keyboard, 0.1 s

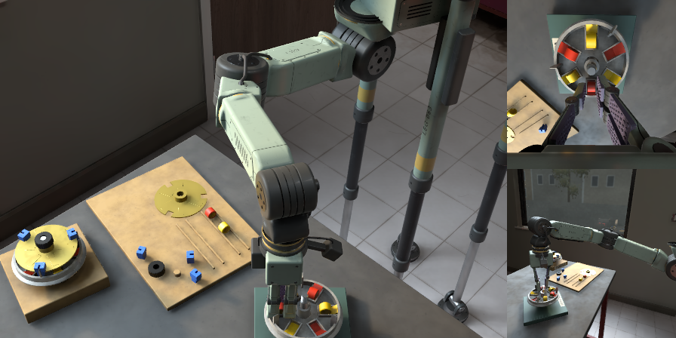R 42 874 627, 0 100 0, 0 0 -100, 18. Base. Camera 1780, 0 68 73, 100 0 0

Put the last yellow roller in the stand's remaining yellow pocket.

> r4
